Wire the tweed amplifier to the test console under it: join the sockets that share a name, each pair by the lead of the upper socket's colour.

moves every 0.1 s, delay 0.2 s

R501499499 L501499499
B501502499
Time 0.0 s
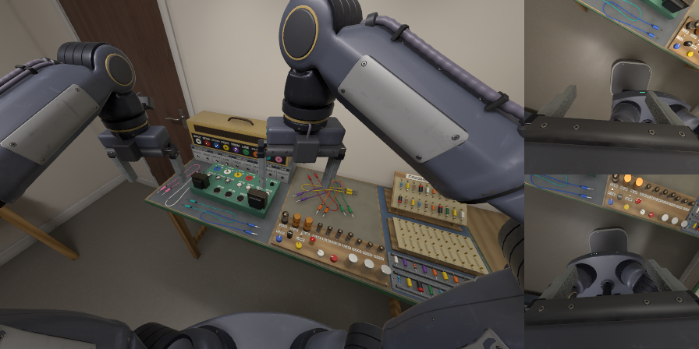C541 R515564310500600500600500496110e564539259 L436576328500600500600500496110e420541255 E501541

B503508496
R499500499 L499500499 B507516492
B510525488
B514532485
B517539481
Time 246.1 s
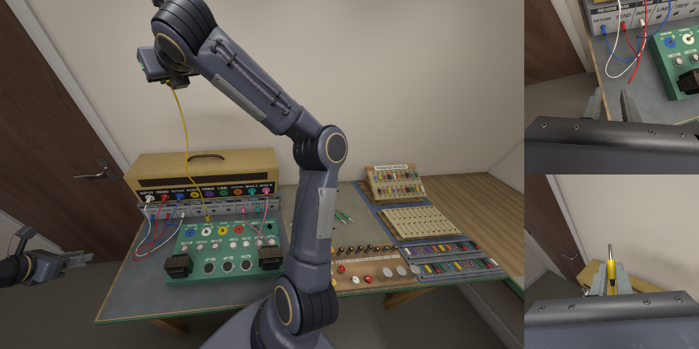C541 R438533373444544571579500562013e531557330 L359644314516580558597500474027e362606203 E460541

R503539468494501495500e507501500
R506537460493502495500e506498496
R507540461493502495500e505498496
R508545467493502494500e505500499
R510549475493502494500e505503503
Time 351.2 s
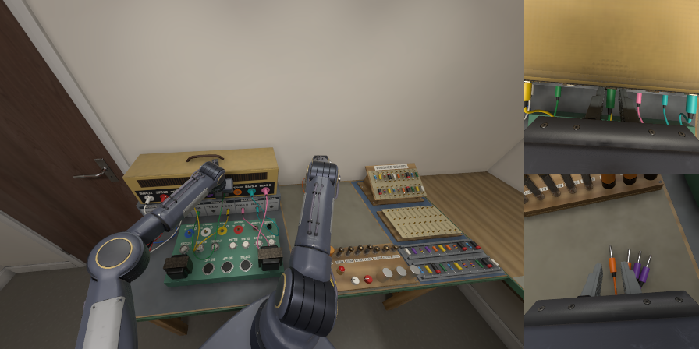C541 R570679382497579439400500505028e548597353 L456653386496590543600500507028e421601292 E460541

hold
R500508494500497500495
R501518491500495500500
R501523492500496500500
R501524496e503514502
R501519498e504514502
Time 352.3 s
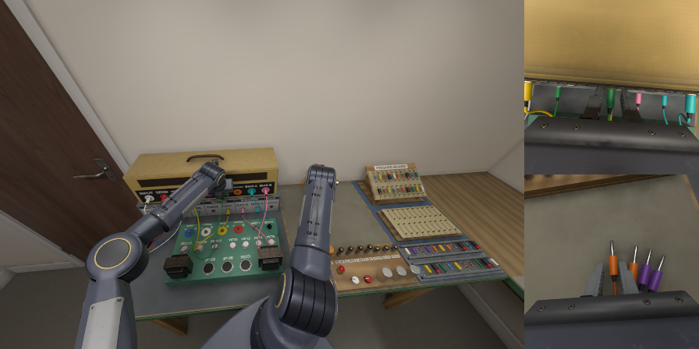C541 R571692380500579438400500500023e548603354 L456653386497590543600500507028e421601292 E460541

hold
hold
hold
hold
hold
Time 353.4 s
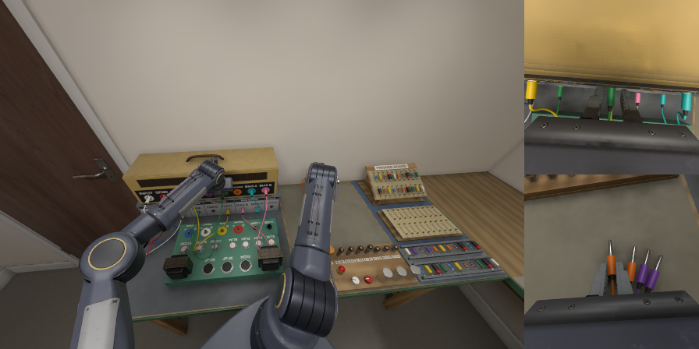C542 R571688380502579439400500497013e548599353 L455649384496590544600500507028e419598290 E460541

R522452509503479501500 L467494462502504500500e452493470
R529455509504474501500 L464499462502504500500e453495466
R532456510504471501500 L462499463502504499500e457495463
R530456512503469501500 L460499465502504499500e461497462
R526457515502469501500 L460500468502504500500e466500462
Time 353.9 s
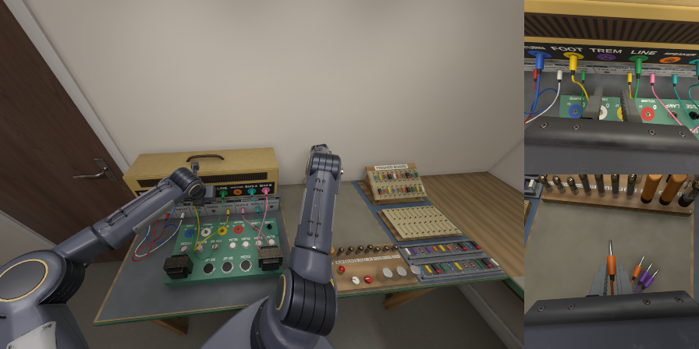C541 R580663386520582446406500466013e545585348 L441643367499588547600500502028e396591275 E460541

R522456519500468500500 L458500470502504500500e469502461
R518456522500467499500 L457499471502504500500e471504460
R512458524499467498500 L457499472502504500500e474505459
R507459526499468497500 L457500471502504500500e478506459
R503461529499469496500 L458499472502504500500e481508459
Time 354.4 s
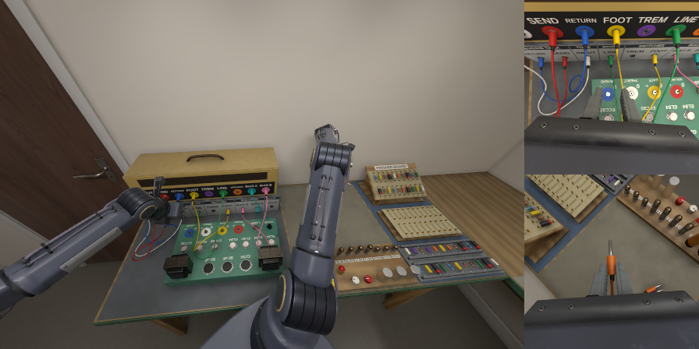C541 R593639396545583468442500418013e545572341 L418643351503586551600500494028e376591253 E460541

R501460530500468495500 L457499472502505500500e483509458
R500460531500468495500 L457499472502505500500e485511459
R499459531501468495500 L457499471502504499500e488513460
R498457530501468494500 L457500471502504499500e490515461
R497454527502468493500 L456499472503504500500e492517463
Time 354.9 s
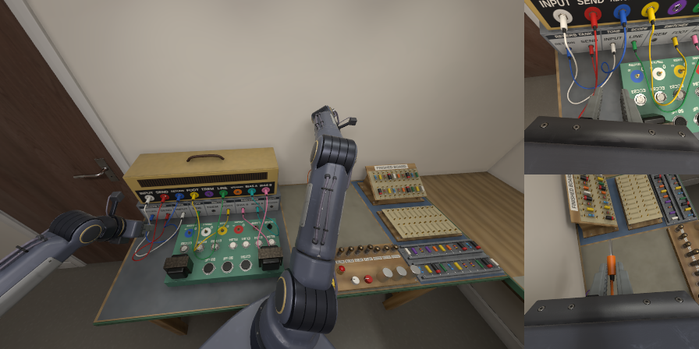C541 R596618412562579500499500400013e543565336 L395642336508584554599500486028e366595230 E460541

R497450523504470492500 L456499472503504500500e495515466
R496449517505473492500 L459500472502504500500e497515471
R496447512506475492500 L461500474502504500500e498516475
R496444507507478491500 L464501476502504499500e498517481
R496444502508481492500 L475504483
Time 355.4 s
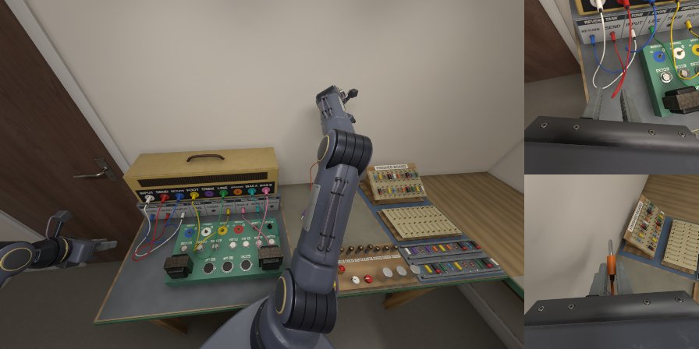C541 R594592427561569539554500416013e544557327 L371642322513581557598500478028e362603210 E460541

R495445498509483492500 L486506490501501500500
R496446496510485493500 L494505495
R496446495510486493500
R496448495510487494500
R496453495509488495500
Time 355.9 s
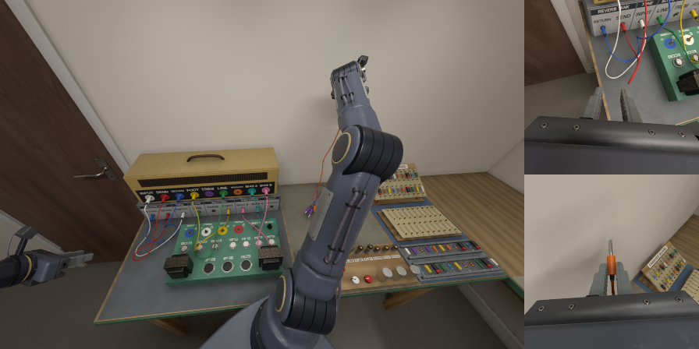C541 R592562429551552569580501440013e546549313 L358644315516580558597500474028e361609204 E460541

R497465495507491497500
R498477496505494498500
R499488498
R501496499
hold
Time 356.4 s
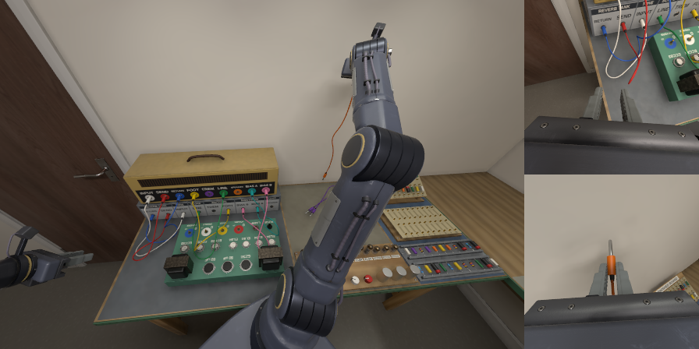C541 R589540427540536584590501457013e547546306 L358645315516580558597500474028e361609204 E460541

L501499499
hold
hold
R501500498
hold
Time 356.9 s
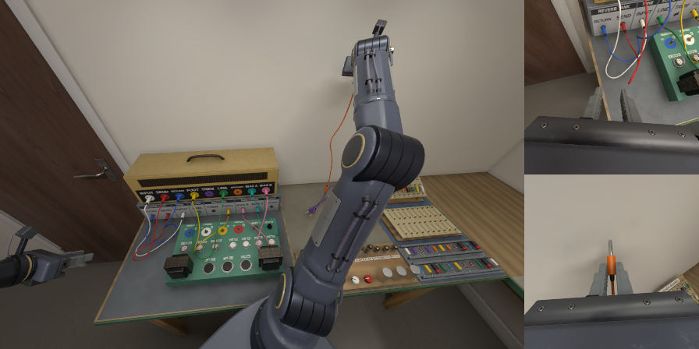C541 R590539427540536584591501457013e547546306 L358644315516580558597500474028e361609204 E460541

hold
hold
hold
hold
hold
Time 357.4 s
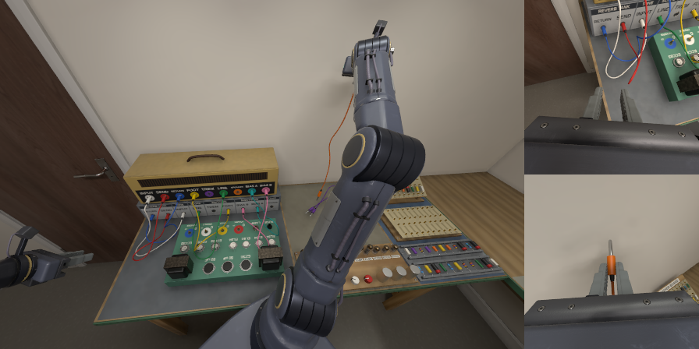C541 R590540427540536584590501457013e547546306 L358644315516580558597500474028e361609204 E460541

hold
hold
hold
hold
hold
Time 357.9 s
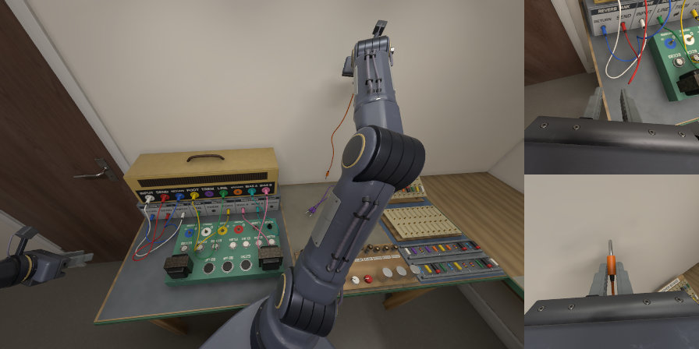C541 R590540427540536584590501457013e547546306 L358644315516580558597500474028e361609204 E460541

hold
hold
hold
hold
hold
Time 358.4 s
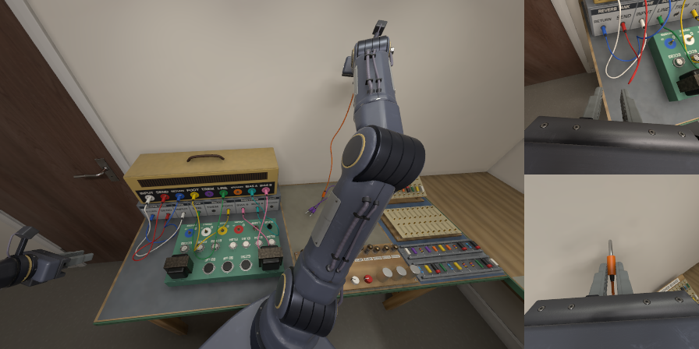C541 R590540427540536584590501457013e547546306 L358644315516580558597500474028e361609204 E460541

hold
hold
hold
hold
hold
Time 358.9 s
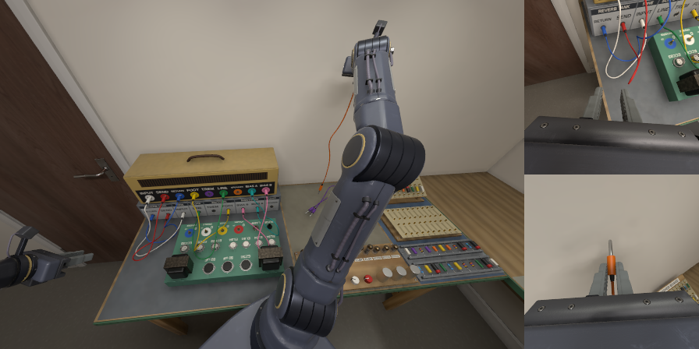C541 R590540427540536584590501457013e547546306 L358644315516580558597500474028e361609204 E460541

hold
hold
hold
hold
hold
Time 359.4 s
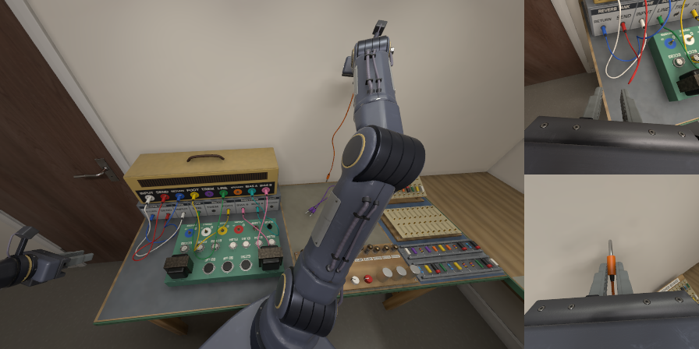C541 R590540427540536584590501457013e547546306 L358644315516580558597500474028e361609204 E460541

hold
hold
hold
hold
hold
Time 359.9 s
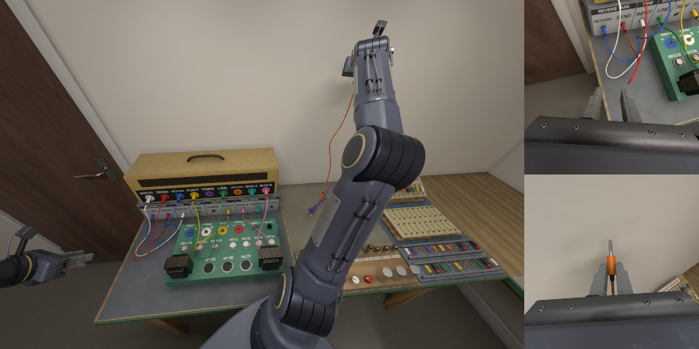C541 R590540427540536584590501457013e547546306 L358644315516580558597500474028e361609204 E460541

hold
hold
hold
hold
hold
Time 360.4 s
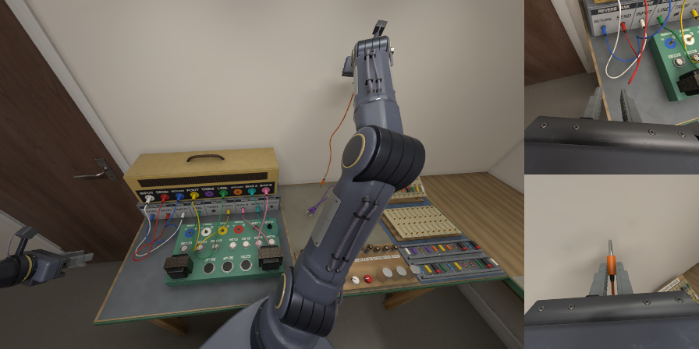C541 R590540427540536584590501457013e547546306 L358644315516580558597500474028e361609204 E460541

hold
hold
hold
hold
hold
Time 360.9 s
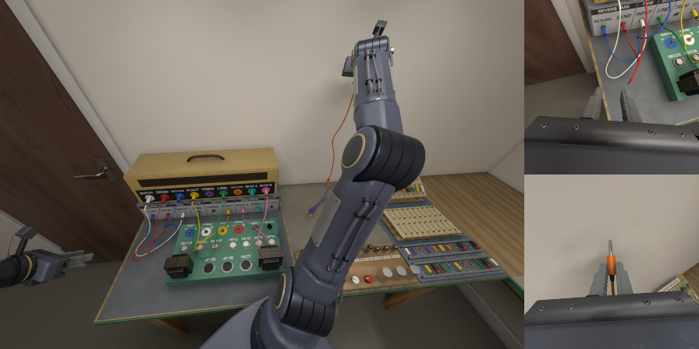C541 R590540427540536584590501457013e547546306 L358644315516580558597500474028e361609204 E460541

hold
hold
hold
hold
hold
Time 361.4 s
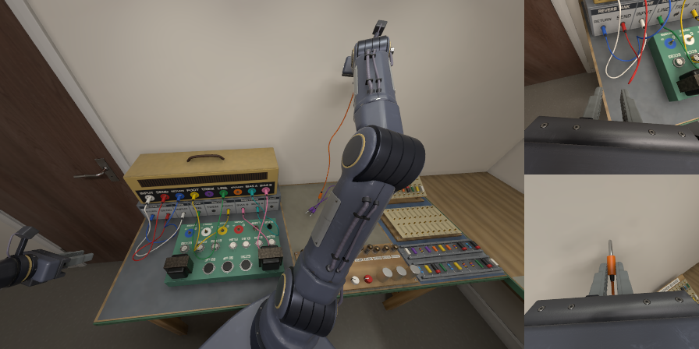C541 R590540427540536584590501457013e547546306 L358644315516580558597500474028e361609204 E460541

hold
hold
hold
hold
hold
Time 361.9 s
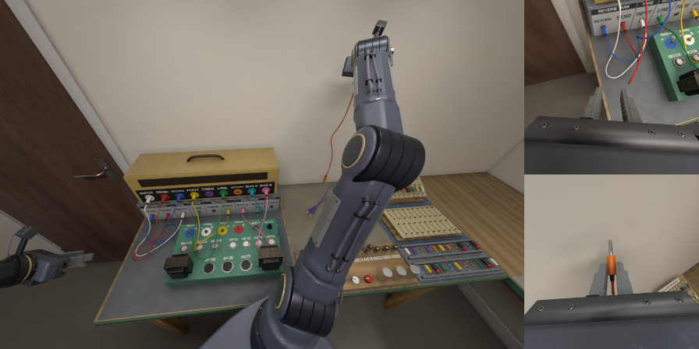C541 R590540427540536584590501457013e547546306 L358644315516580558597500474028e361609204 E460541

hold
hold
hold
hold
hold
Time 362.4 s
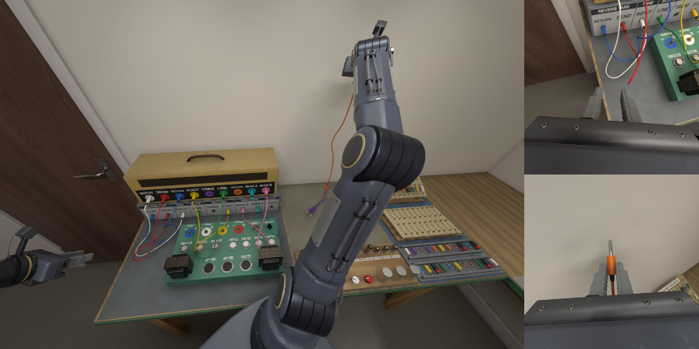C541 R590540427540536584590501457013e547546306 L358644315516580558597500474028e361609204 E460541

hold
hold
hold
hold
hold
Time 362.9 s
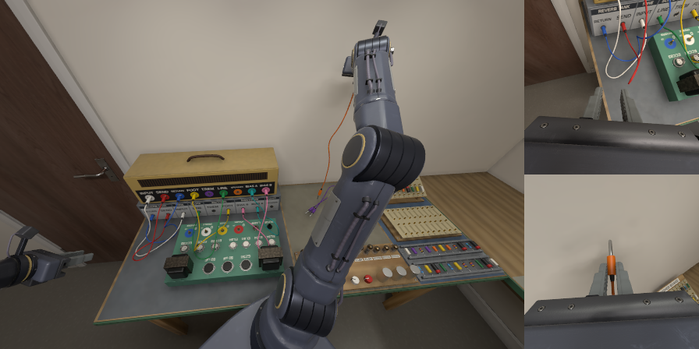C541 R590540427540536584590501457013e547546306 L358644315516580558597500474028e361609204 E460541

hold
hold
hold
hold
hold
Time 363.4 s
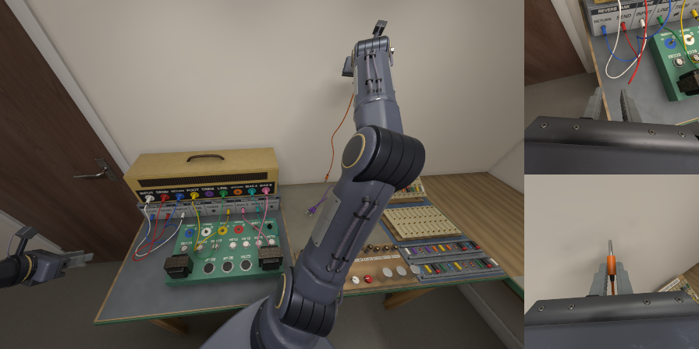C541 R590540427540536584590501457013e547546306 L358644315516580558597500474028e361609204 E460541

hold
hold
hold
hold
hold
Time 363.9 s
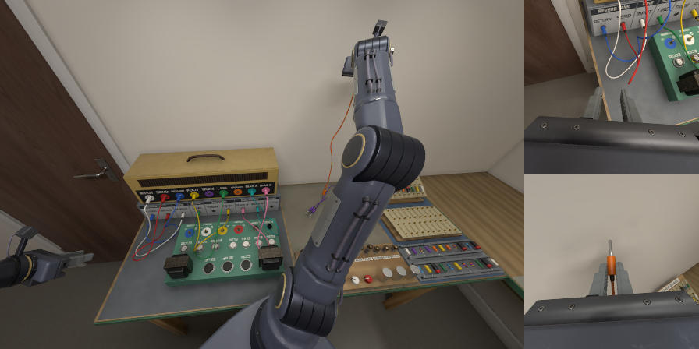C541 R590540427540536584590501457013e547546306 L358644315516580558597500474028e361609204 E460541

hold
hold
hold
hold
hold
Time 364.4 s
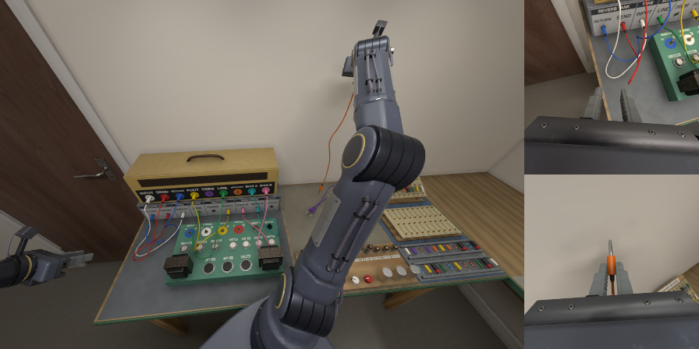C541 R590540427540536584590501457013e547546306 L358644315516580558597500474028e361609204 E460541

hold
hold
hold
hold
hold
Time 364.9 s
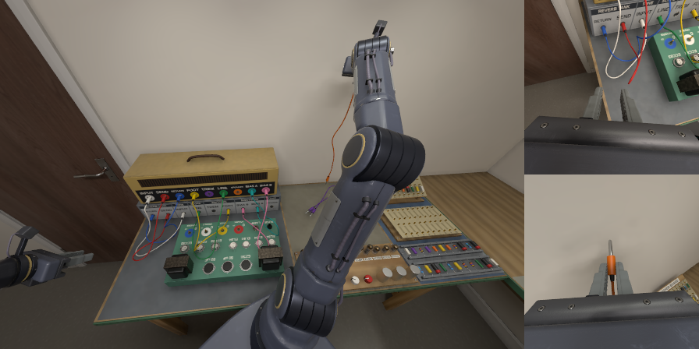C541 R590540427540536584590501457013e547546306 L358644315516580558597500474028e361609204 E460541

hold
hold
hold
hold
hold
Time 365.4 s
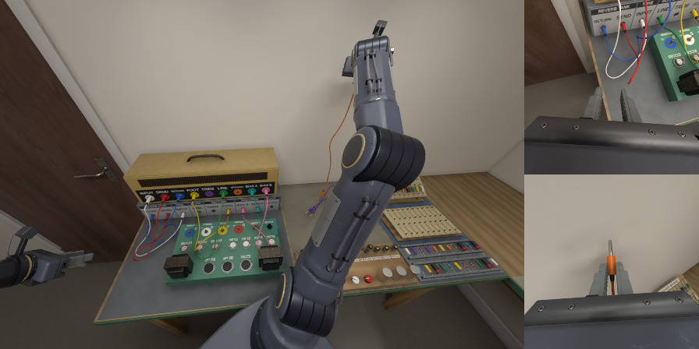C541 R590540427540536584590501457013e547546306 L358644315516580558597500474028e361609204 E460541

hold
hold
hold
hold
hold
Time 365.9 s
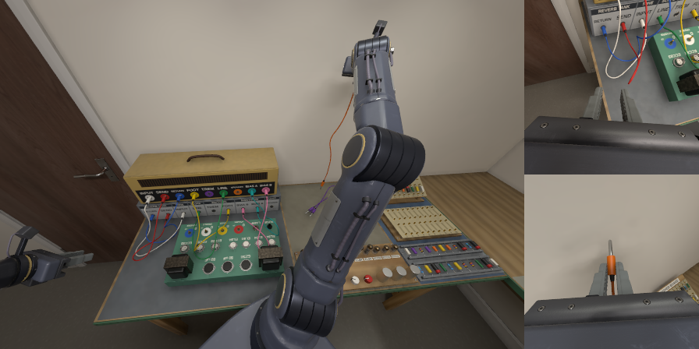C541 R590540427540536584590501457013e547546306 L358644315516580558597500474028e361609204 E460541

hold
hold
hold
hold
hold
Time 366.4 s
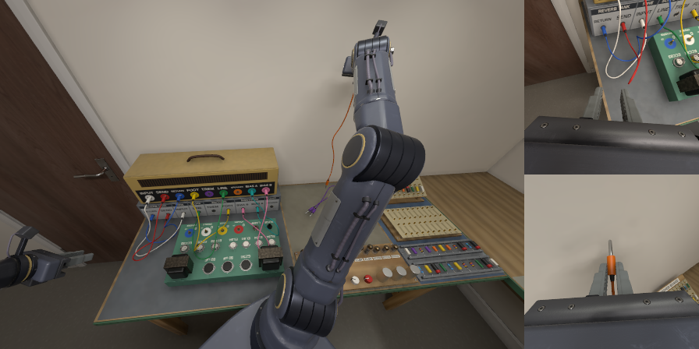C541 R590540427540536584590501457013e547546306 L358644315516580558597500474028e361609204 E460541

hold
hold
hold
hold
hold
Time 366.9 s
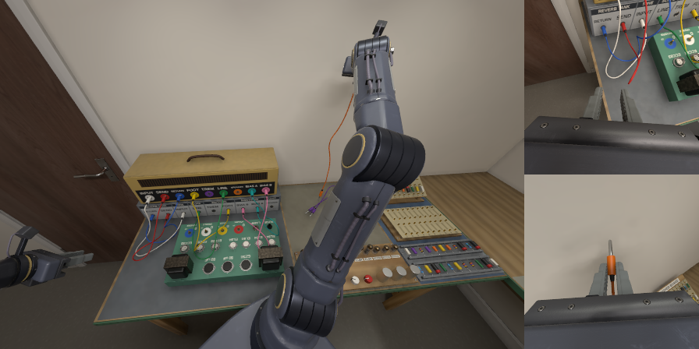C541 R590540427540536584590501457013e547546306 L358644315516580558597500474028e361609204 E460541

hold
hold
hold
hold
hold
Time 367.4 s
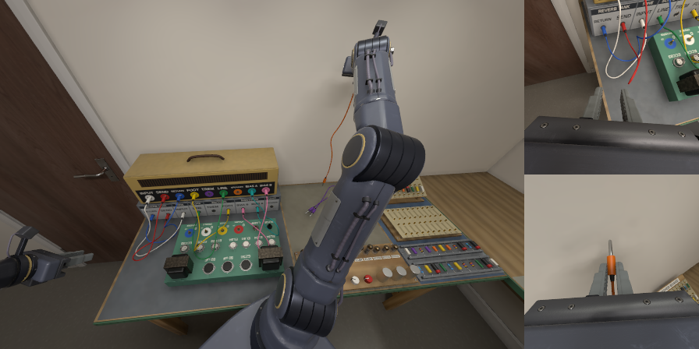C541 R590540427540536584590501457013e547546306 L358644315516580558597500474028e361609204 E460541

hold
hold
hold
hold
hold
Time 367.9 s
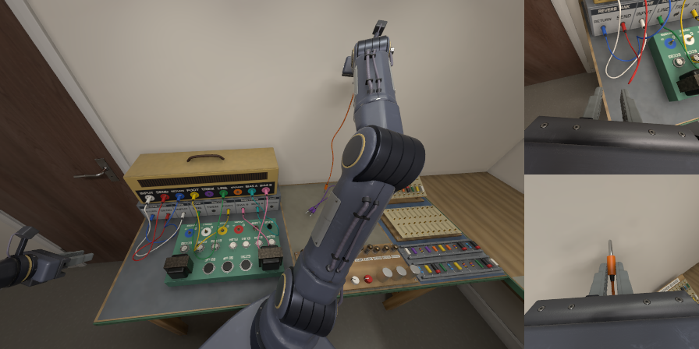C541 R590540427540536584590501457013e547546306 L358644315516580558597500474028e361609204 E460541

hold
hold
hold
hold
hold
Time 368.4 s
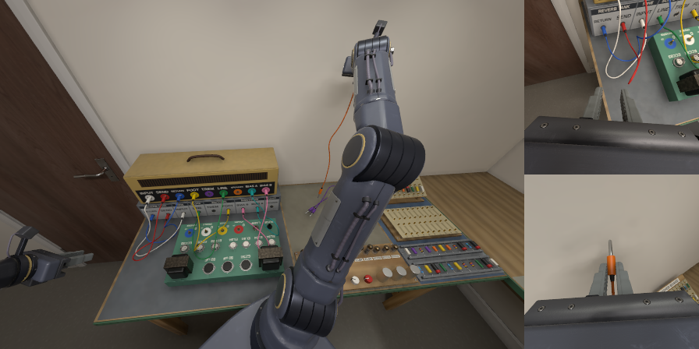C541 R590540427540536584590501457013e547546306 L358644315516580558597500474028e361609204 E460541

hold
hold
hold
hold
hold
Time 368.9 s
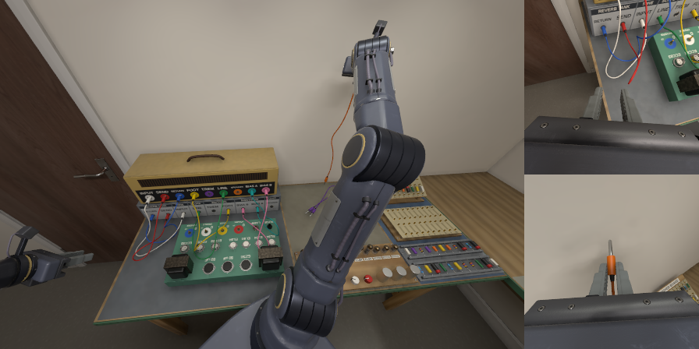C541 R590540427540536584590501457013e547546306 L358644315516580558597500474028e361609204 E460541

hold
hold
hold
hold
hold
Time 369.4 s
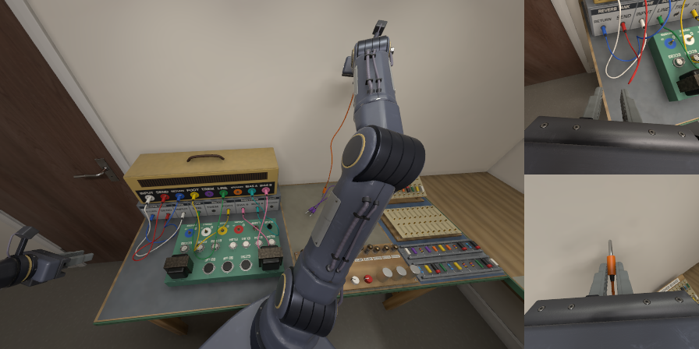C541 R590540427540536584590501457013e547546306 L358644315516580558597500474028e361609204 E460541

hold
hold
hold
hold
hold
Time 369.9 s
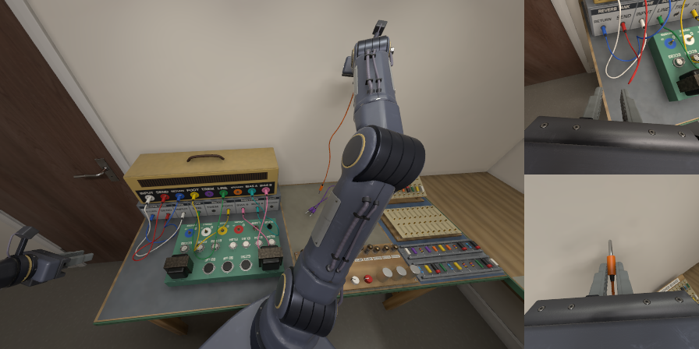C541 R590540427540536584590501457013e547546306 L358644315516580558597500474028e361609204 E460541

hold
hold
hold
hold
hold
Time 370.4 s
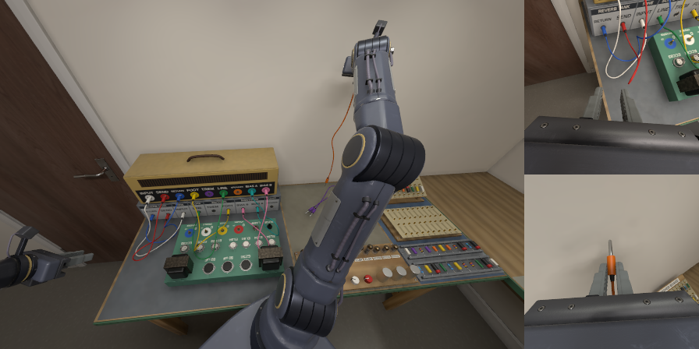C541 R590540427540536584590501457013e547546306 L358644315516580558597500474028e361609204 E460541

hold
hold
hold
hold
hold
